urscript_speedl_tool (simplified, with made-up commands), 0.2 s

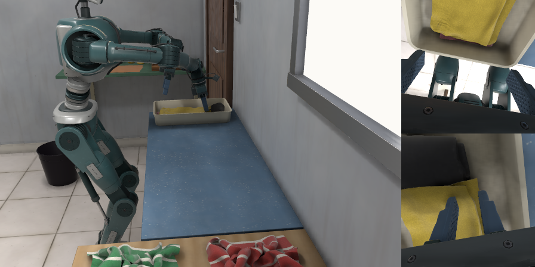R 16 566 1778, 23 97 3, 10 1 -99, 28. L -176 477 1801, -25 97 -3, 10 -1 -100, 110. Base. Camera 1428, -1 37 93, 100 2 0

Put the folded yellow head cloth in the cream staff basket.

right: speedl(in_tool([0.000, -0.014, 0.031, -0.01, 0.02, 0.00]), a=5)
right: rq_move(190)
left: speedl(in_tool([0.000, 0.000, 0.000, 0.00, 0.00, 0.00]), a=5)
left: rq_move(0)
set_base([0.000, 0.000, 0.00])
